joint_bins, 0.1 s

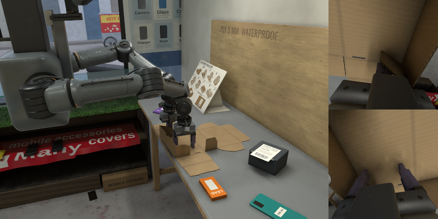R joints 95 4 -120 64 -65 17 64, 577 -57 15, 0 0 -100, 100 -3 0, 75. L joints 101 11 -127 77 -58 20 71, 551 101 18, -3 -1 -100, -100 -5 3, 0. Torso joints 391. Base. Camera 207 -1049 637, 25 89 -37, 96 -28 -3

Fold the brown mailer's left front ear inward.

128 128 128 128 128 128 128 205 126 123 129 122 125 135 127 0 128 128 128 128
